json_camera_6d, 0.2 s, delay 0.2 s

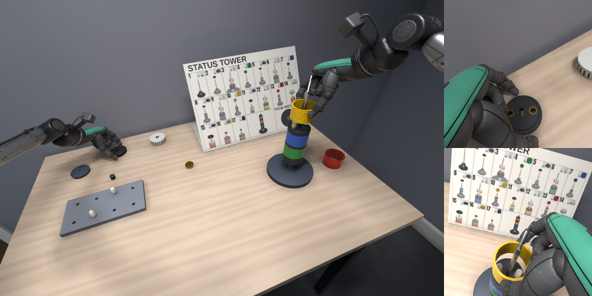R 204 -104 510, -35 75 56, -17 -64 75, 35, tips 15 12 124, 15 80 126, 6 45 64, -10 41 58, -22 41 52. L -383 6 759, 43 63 64, 17 64 -75, 44, tips 15 -7 125, 15 -87 126, 7 -43 74, -10 -40 66, -21 -39 59. Base. Head 16 31. Camera 1257, -5 -75 -65
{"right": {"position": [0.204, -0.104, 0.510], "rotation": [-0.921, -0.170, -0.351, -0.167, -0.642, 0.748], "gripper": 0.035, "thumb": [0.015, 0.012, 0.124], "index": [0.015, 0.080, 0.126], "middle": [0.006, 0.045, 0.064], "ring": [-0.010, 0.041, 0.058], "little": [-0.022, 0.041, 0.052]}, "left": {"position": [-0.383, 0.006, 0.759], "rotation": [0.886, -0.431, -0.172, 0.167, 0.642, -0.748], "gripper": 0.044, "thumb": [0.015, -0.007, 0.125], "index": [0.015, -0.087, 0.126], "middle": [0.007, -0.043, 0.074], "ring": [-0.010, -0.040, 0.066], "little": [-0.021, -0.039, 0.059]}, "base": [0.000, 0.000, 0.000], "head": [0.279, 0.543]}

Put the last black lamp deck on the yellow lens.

{"right": {"position": [0.205, -0.084, 0.529], "rotation": [-0.921, -0.170, -0.351, -0.167, -0.642, 0.748], "gripper": 0.020, "thumb": [0.015, 0.020, 0.123], "index": [0.016, 0.072, 0.125], "middle": [0.006, 0.045, 0.064], "ring": [-0.010, 0.041, 0.058], "little": [-0.022, 0.041, 0.052]}, "left": {"position": [-0.383, 0.006, 0.760], "rotation": [0.886, -0.430, -0.172, 0.167, 0.643, -0.747], "gripper": 0.038, "thumb": [0.015, -0.011, 0.125], "index": [0.015, -0.084, 0.126], "middle": [0.007, -0.043, 0.074], "ring": [-0.010, -0.040, 0.065], "little": [-0.021, -0.040, 0.059]}, "base": [0.000, 0.000, 0.000], "head": [0.279, 0.543]}
